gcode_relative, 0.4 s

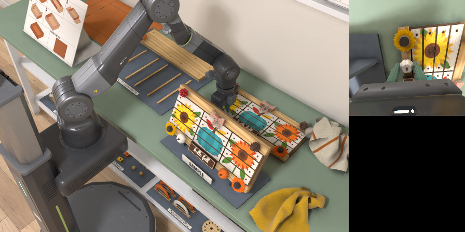R 526 -292 50, 0 -1 -100, 100 -2 0, 36. Base. Camera -407 -930 1229, 49 48 -73, 68 -73 -2

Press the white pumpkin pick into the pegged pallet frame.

G91 G1 X-0.1 Y0.2 Z-9.9 A0.0 B0.0 C0.0 S26.8
